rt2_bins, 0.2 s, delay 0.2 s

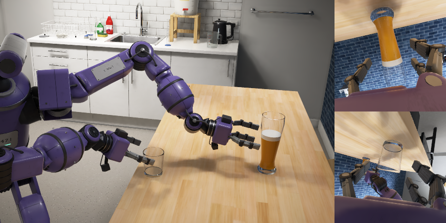R 328 422 1008, 0 87 -50, -100 0 0, 110. L 506 816 1049, 63 75 -21, -77 64 0, 110. Camera 1446 -234 1680, -77 52 -36, 55 83 2

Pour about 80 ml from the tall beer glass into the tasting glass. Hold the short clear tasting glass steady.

0 128 142 120 128 128 128 52 138 140 125 128 128 128 52
